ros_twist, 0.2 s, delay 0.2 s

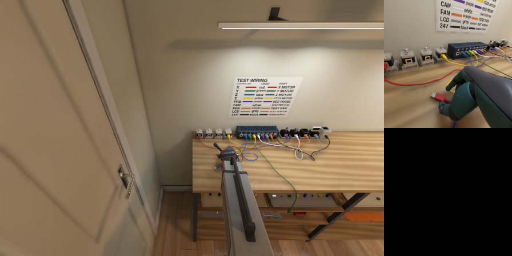R 679 -254 880, 46 21 -86, 42 -91 0, 14, tips 15 25 122, 15 70 123, 6 36 87, -9 31 78, -18 32 70. Base. Camera 35 145 1704, 74 -23 -64, -30 -95 0

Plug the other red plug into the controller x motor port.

twist: {linear: {x: 0.004, y: 0.005, z: -0.023}, angular: {x: 0.00, y: 0.00, z: 0.00}}
gripper: {position: 0.000}
thumb: {thumb_x: 0.000, thumb_y: 0.017, thumb_z: 0.000}
index: {index_x: 0.005, index_y: -0.032, index_z: -0.005}
middle: {middle_x: 0.000, middle_y: 0.000, middle_z: 0.000}
ring: {ring_x: 0.000, ring_y: 0.000, ring_z: 0.000}
little: {little_x: 0.000, little_y: 0.000, little_z: 0.000}
cmd_vel: {linear: {x: 0.000, y: 0.000}, angular: {z: 0.00}}
